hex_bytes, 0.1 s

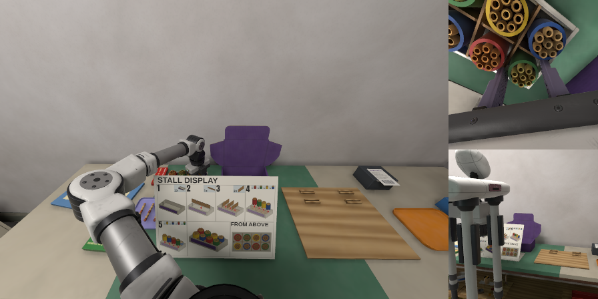R -124 574 528, -1 100 0, 70 1 72, 49. Base. Camera 1482, 0 58 81, 100 0 0

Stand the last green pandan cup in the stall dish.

7FF8007C08008008008D6800800800
